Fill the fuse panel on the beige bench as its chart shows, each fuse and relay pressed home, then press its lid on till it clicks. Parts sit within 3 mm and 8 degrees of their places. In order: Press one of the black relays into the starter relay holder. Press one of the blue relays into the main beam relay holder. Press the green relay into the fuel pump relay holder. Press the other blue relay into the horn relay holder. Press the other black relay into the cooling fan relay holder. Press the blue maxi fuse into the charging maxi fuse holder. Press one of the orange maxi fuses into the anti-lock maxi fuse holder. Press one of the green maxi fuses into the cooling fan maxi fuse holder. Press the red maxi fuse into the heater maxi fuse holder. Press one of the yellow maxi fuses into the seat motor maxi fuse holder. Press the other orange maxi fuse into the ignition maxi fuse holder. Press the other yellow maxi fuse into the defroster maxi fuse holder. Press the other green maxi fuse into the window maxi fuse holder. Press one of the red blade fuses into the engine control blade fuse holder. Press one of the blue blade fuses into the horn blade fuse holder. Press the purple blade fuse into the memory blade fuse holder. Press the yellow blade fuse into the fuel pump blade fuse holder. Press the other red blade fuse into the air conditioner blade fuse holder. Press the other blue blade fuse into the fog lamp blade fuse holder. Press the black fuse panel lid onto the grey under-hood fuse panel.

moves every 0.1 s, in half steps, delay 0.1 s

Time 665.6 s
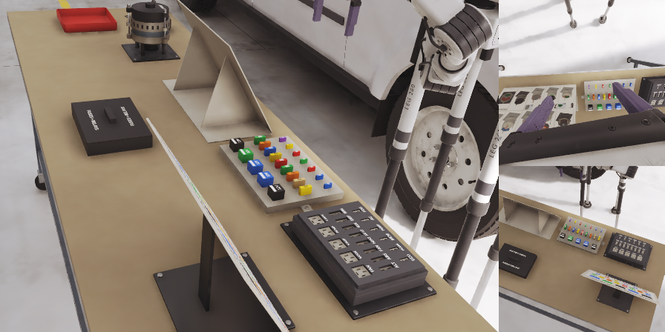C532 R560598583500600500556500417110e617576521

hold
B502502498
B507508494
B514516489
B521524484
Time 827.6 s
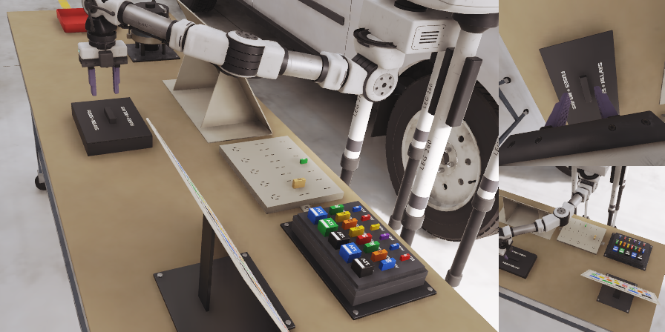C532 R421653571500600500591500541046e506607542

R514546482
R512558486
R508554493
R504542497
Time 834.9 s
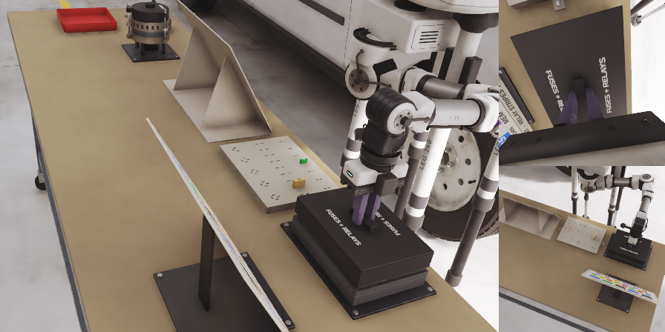C532 R568653457500600500591500541018e645609503

R500512500
R500514500
R500514500
R500518500
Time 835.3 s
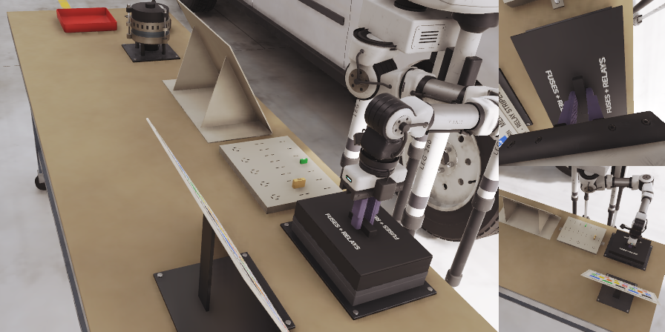C532 R568655457500600500591500541018e645610503

R500524500
hold
hold
R501512498
R500502500500498500513
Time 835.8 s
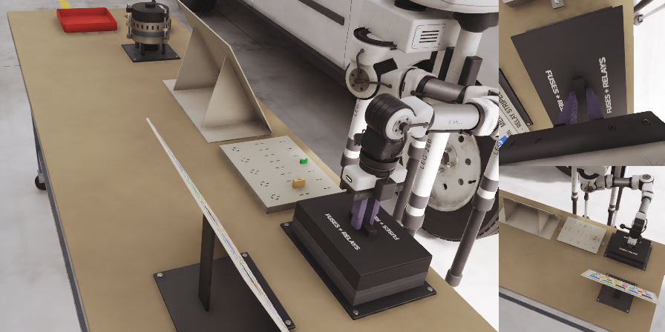C532 R568656457500600500591500541018e645610503

R500500500
hold
hold
hold
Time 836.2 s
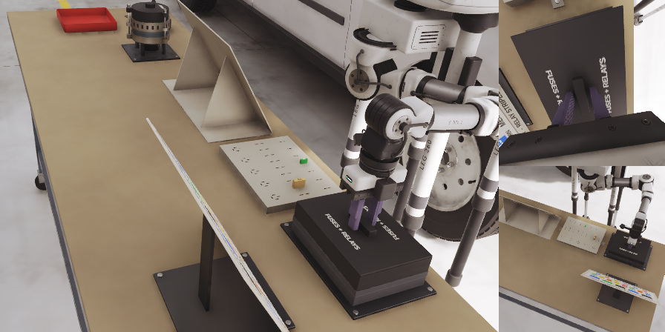C532 R568656457500600500591500542031e646610503

hold
R500484500500500500510
R500466500500500500520
R504446502e495460506
R507430504502500501509e496434516
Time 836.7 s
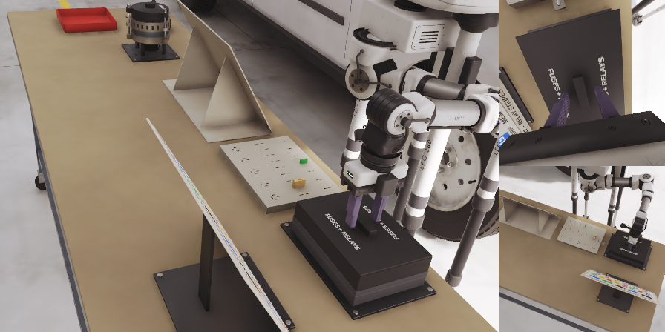C532 R568651457500600500591500542051e645605504

R512420508e498432521
R513418509e499448520
R515430510e500468513
R513446509
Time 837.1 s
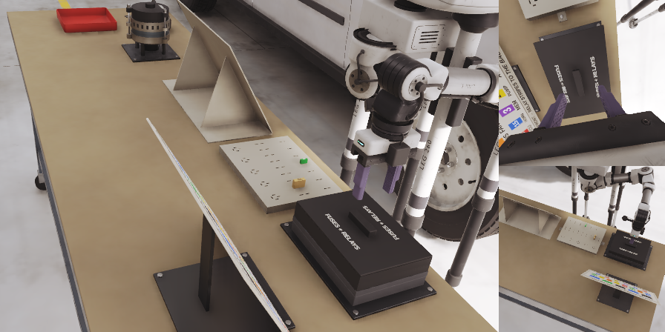C532 R570633458499600500591500542060e645594508

R508472506
hold
R500500500
hold
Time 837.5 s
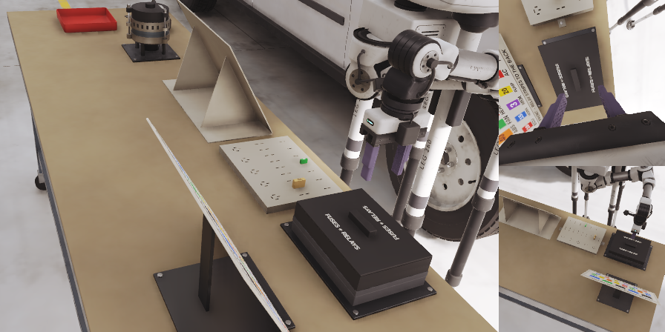C532 R572628460499600500591500542060e645592509

hold
hold
hold
hold
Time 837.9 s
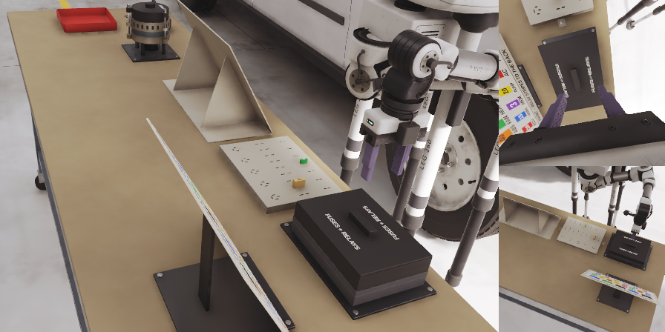C532 R572628460500600500591500542060e645592509

hold
hold
hold
hold
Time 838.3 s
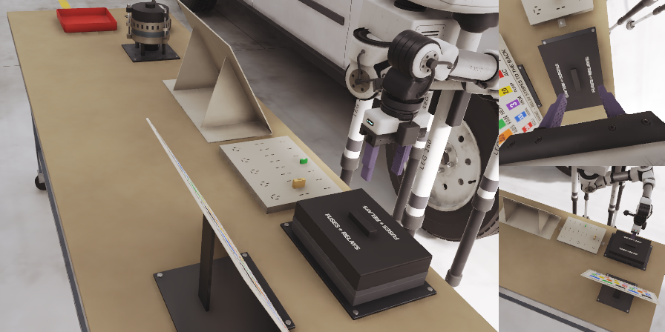C532 R572628460500600500591500542060e645592509

done
